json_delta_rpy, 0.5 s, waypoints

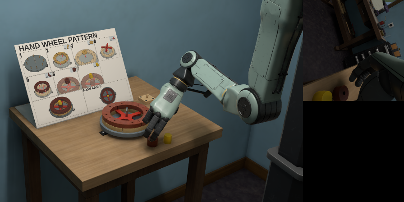R 437 120 55, 33 24 -92, -60 80 0, 46, tips 19 24 149, 30 89 150, 8 89 150, -13 48 79. Base. Camera -702 858 854, 75 -48 -45, -51 -86 6

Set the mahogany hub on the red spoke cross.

{"arm": {"position": {"x": 0.6, "y": 0.3, "z": -31.7}, "rotation": {"roll": 0.4, "pitch": -0.3, "yaw": 0.0}, "grip": 0.41, "thumb": {"thumb_x": 0.1, "thumb_y": -0.3, "thumb_z": 0.0}, "index": {"index_x": 0.0, "index_y": 0.1, "index_z": 0.0}, "middle": {"middle_x": -0.1, "middle_y": -0.2, "middle_z": -0.1}, "ring": {"ring_x": 0.0, "ring_y": 0.0, "ring_z": 0.1}}, "base": {"forward": 0.1, "left": 0.0, "turn_left": 0.0}}
